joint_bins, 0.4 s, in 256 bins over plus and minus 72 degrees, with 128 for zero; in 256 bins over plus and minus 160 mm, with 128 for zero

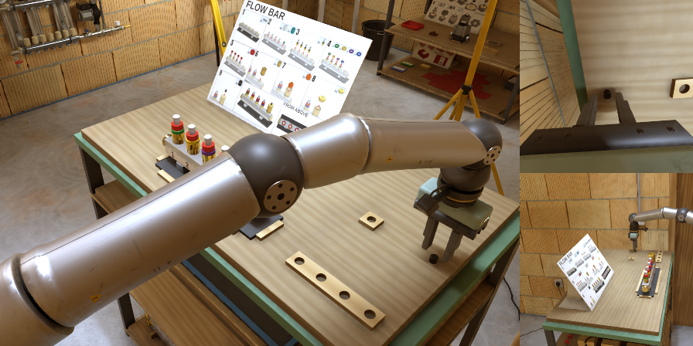R joints 15 66 -3 38 2 77 -18, 733 -195 60, -1 0 -100, -2 100 0, 30. Torso joints 543. Base. Camera 83 -424 668, 54 59 -59, 74 -67 2

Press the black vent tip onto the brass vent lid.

128 129 128 129 128 126 128 70 128 128 128 128
